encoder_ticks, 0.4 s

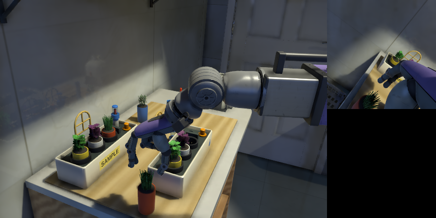R joints -36 90 70 -10 -53 25, 593 390 144, -2 8 -100, 96 28 0, 55, tips 15 12 122, 24 83 123, 6 82 123, -8 31 78, -18 32 70. Torso joints 645. Camera 230 766 519, 59 -70 -41, -75 -66 3
1636,3069,70,1934,1442,2330,55,15,12,122,24,83,123,6,82,123,-8,31,78,-18,32,70,645

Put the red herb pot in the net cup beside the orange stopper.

1636,3014,74,1929,1490,2341,56,15,11,122,24,82,123,6,82,123,-8,31,77,-18,32,71,645
